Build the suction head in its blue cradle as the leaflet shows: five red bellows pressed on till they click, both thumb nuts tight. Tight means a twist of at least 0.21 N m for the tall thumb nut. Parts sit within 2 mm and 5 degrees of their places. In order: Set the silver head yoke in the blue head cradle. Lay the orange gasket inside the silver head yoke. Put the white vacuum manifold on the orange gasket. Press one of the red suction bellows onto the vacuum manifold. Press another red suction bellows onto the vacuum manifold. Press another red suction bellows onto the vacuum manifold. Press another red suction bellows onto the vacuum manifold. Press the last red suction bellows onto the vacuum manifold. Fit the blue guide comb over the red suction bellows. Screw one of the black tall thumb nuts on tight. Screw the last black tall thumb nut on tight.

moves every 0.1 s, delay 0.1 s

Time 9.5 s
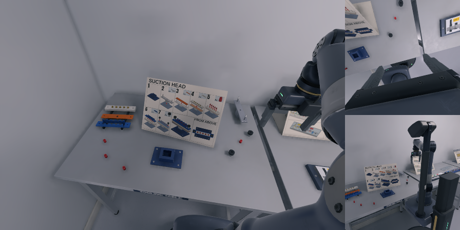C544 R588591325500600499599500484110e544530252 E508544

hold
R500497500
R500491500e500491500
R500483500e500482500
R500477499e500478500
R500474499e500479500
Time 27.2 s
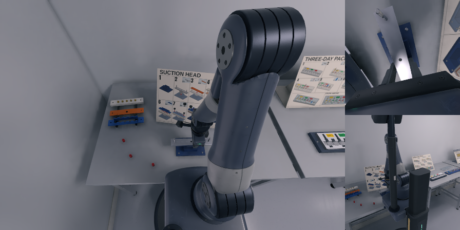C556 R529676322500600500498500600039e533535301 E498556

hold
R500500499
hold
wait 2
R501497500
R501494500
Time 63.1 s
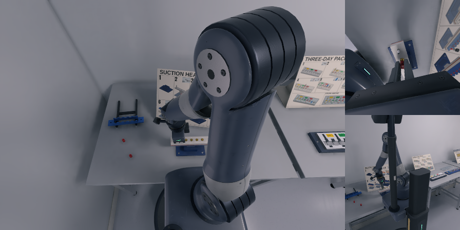C556 R512664322516599501498499600012e522531287 E498556

R501504499
R501506500
R501508500
R502508500
R502507499
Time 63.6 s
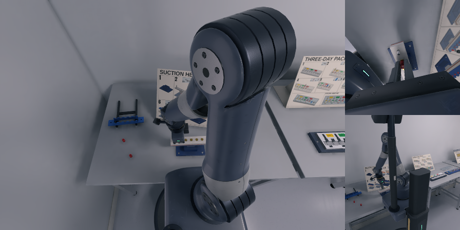C556 R512666322516599501498499600012e522532289 E498556

hold
hold
hold
R502501499
R502499499499500500510
R502498499
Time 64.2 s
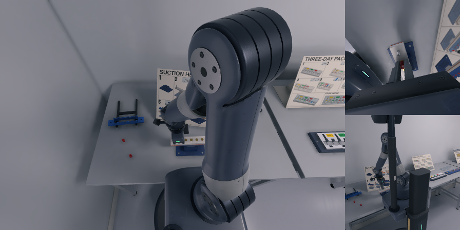C556 R512666322516599501498499600012e521532289 E498556

hold
hold
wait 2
R501497500
R501494500
R501490500
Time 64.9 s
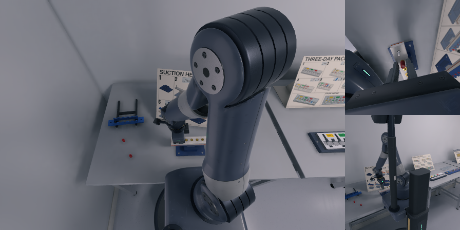C556 R512665322516599500498500600022e522531288 E498556

R500487499500500500506
R494486498
R485487496500500501500
R470493493500500502500
R458499491500500503500
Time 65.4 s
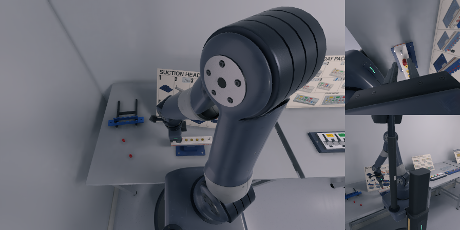C556 R507659321516599501498500600028e524529282 E498556

R450504488499500504500
R449506488499500505500
R448507488500500505500
R448508489500500505500
R448510489500500505500
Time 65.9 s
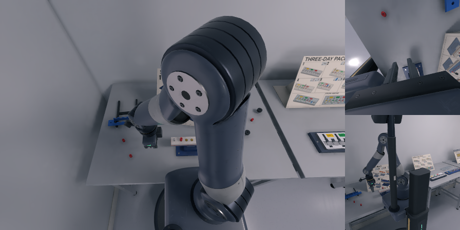C556 R477662314508600501498499600028e510533283 E498556

R449512489499500505500
R451515489499500505500
R457518490500500505500
R469520493500500504500
R483519496
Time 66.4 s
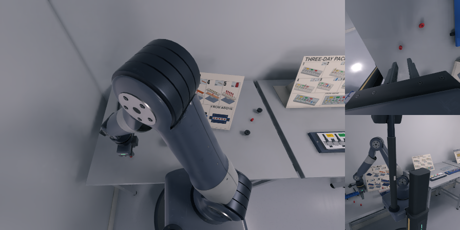C556 R453670309501600500498500600028e494541286 E498556

R493516499
R499511500
R501507500
R501504500500500501500
hold
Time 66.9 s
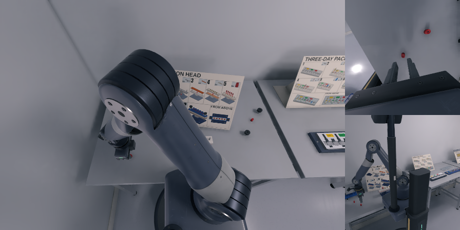C556 R451676309500600500498500600028e490545287 E498556

hold
hold
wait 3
R498511501
R495522503
R496524503
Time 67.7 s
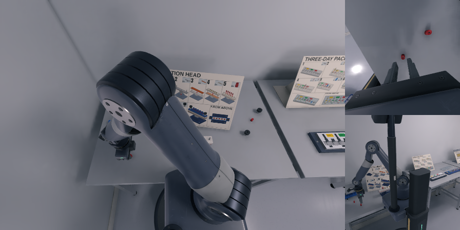C556 R450681310500600500498500600028e486548289 E498556

R499519501
R501513500
R501508500
R500503500
hold
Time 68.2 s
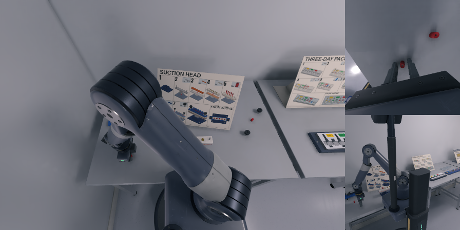C556 R449688310500600500498500600028e482552292 E498556

hold
R501500500500500500472
hold
hold
hold
hold
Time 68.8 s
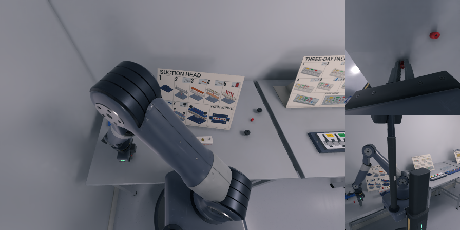C556 R449688310500600500498500600012e482553292 E498556

hold
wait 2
R501493499
R502486499
R503480500
R505475501
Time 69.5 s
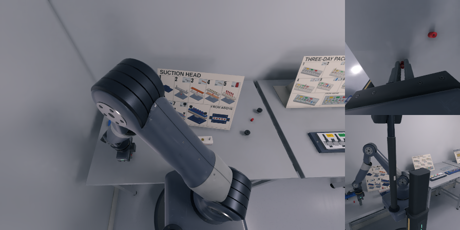C556 R450684310500600500498500600012e483551291 E498556

R515468503
R528463504
R539468506
R546475508
R550481509
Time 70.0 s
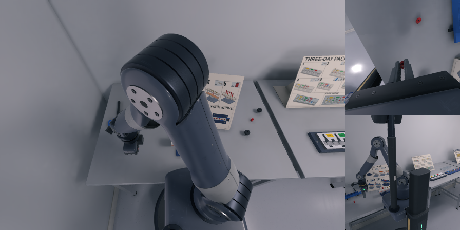C556 R463668312499600500498500600012e499538286 E498556

R552485509
R553488510
R555489510
R555490510
R554491510
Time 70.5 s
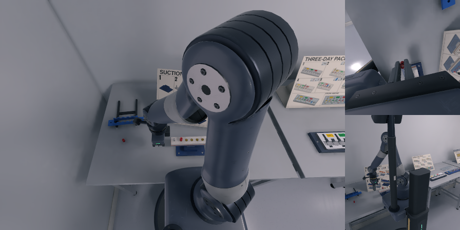C556 R494659318499600500498500600012e523529281 E498556

R553494510
R551497509
R540501507
R529506505
R516509504
